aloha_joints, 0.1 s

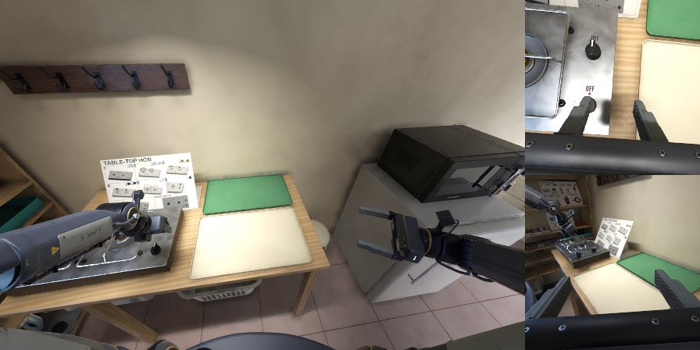R joints 59 7 13 113 58 92 44, 364 -277 314, 41 90 -12, 91 -41 3, 110. L joints 32 2 12 118 154 -29 4, 425 375 190, 44 8 -89, 17 -99 -1, 55. Torso joints 499. Base. Camera 58 1 727, 79 1 -61, 2 -100 0
[0.567, 0.034, 0.216, 2.052, 2.690, -0.506, 0.066, 0.50, 1.031, 0.123, 0.220, 1.972, 1.006, 1.613, 0.775, 1.00, 0.499, 0.000, 0.000, 0.000]

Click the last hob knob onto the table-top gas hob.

[0.535, -0.043, 0.256, 2.180, 2.503, -0.328, 0.315, 0.54, 1.031, 0.123, 0.220, 1.972, 1.007, 1.613, 0.775, 1.00, 0.499, 0.000, 0.000, 0.000]
